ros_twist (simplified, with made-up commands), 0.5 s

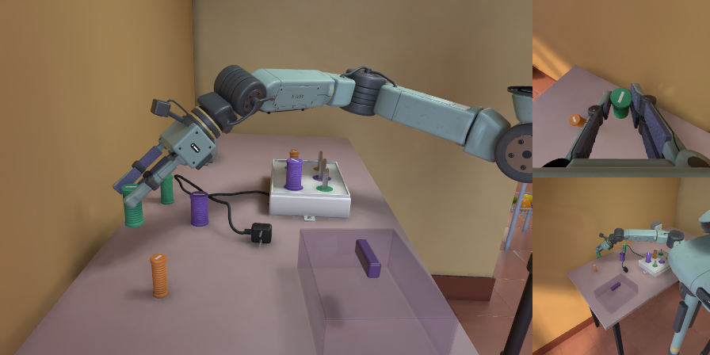R 866 339 137, 53 57 -63, 73 -68 0, 29. Base. Camera 475 840 395, 29 -89 -35, -95 -32 3

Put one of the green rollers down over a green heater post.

twist: {linear: {x: -0.070, y: -0.225, z: 0.044}, angular: {x: 0.00, y: -0.01, z: -0.52}}
gripper: {position: 0.024}
cmd_vel: {linear: {x: 0.000, y: 0.000}, angular: {z: 0.000}}
